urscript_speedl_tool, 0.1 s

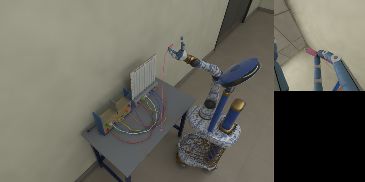R 213 814 1183, -82 -56 -8, -56 83 -6, 72, tips 0 -113 126, 8 -1 147, -11 -1 147. Base. Camera 1768, -2 72 69, 100 3 0

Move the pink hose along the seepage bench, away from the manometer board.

speedl(in_tool([0.000, 0.000, 0.000, 0.00, 0.00, 0.00]), a=5)
rq_move(151)
set_thumb([0.000, 0.000, 0.000])
set_index([0.000, 0.000, 0.000])
set_middle([0.000, 0.000, 0.000])
set_base([0.014, 0.244, -0.01])
